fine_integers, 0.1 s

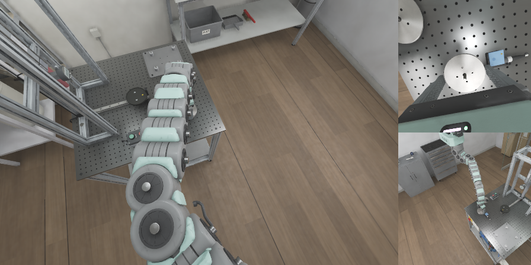R 727 -112 882, 0 0 -100, 100 0 0, 107. Base. Camera 273 -19 1670, 35 -13 -93, -34 -94 0
72717,-11171,88163,-22190,-22201,-31,10744,0,0,0

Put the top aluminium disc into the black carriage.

72722,-11177,88191,-22193,-22207,-36,9200,13,0,0
